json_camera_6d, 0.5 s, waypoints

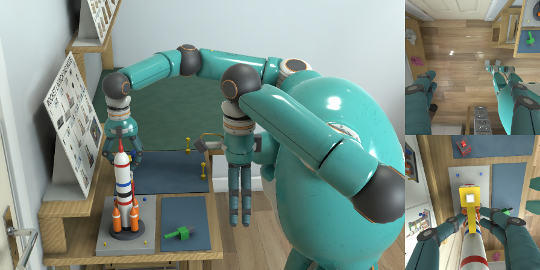R -218 81 1506, 3 89 45, 100 -6 4, 24, tips 0 -21 145, 12 20 146, -12 20 146. L 67 120 1049, 0 90 44, -1 -44 90, 126, tips 0 75 145, 12 -74 147, -12 -74 147. Base. Camera 941, 0 -90 -44
{"right": {"position": [-0.218, 0.081, 1.506], "rotation": [-0.063, -0.444, 0.894, 0.997, -0.058, 0.041], "gripper": 0.024, "thumb": [0.000, -0.021, 0.145], "index": [0.012, 0.020, 0.146], "middle": [-0.012, 0.020, 0.146]}, "left": {"position": [0.067, 0.120, 1.049], "rotation": [-1.000, 0.006, -0.012, -0.014, -0.440, 0.898], "gripper": 0.126, "thumb": [0.000, 0.075, 0.145], "index": [0.012, -0.074, 0.147], "middle": [-0.012, -0.074, 0.147]}, "base": [0.000, 0.000, 0.000]}

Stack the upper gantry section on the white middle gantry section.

{"right": {"position": [-0.225, 0.034, 1.547], "rotation": [0.105, -0.443, 0.890, 0.994, 0.018, -0.108], "gripper": 0.053, "thumb": [0.000, -0.035, 0.145], "index": [0.012, 0.035, 0.146], "middle": [-0.012, 0.035, 0.146]}, "left": {"position": [0.067, 0.121, 1.049], "rotation": [-1.000, 0.006, -0.012, -0.014, -0.440, 0.898], "gripper": 0.126, "thumb": [0.000, 0.075, 0.145], "index": [0.012, -0.074, 0.147], "middle": [-0.012, -0.074, 0.147]}, "base": [0.000, 0.000, 0.000]}
